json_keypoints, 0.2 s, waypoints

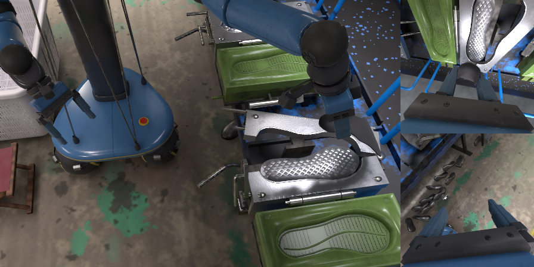R 482 12 843, 44 45 -78, 70 -71 -1, 94. L 688 618 1037, 14 38 -92, -99 11 -11, 45. Camera 1068 266 1661, -53 8 -84, 15 99 0
{"right": {"points": [429.3, -41.5, 936.9, 441.9, 52.6, 844.0, 522.2, -28.3, 842.8]}, "left": {"points": [671.7, 572.4, 1146.4, 656.3, 621.3, 1033.1, 720.6, 614.3, 1040.1]}}

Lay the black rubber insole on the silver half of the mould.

{"right": {"points": [429.7, -42.2, 936.9, 442.2, 52.0, 844.0, 522.5, -28.9, 842.8]}, "left": {"points": [671.1, 574.3, 1146.6, 655.7, 623.3, 1033.6, 718.8, 616.8, 1040.1]}}
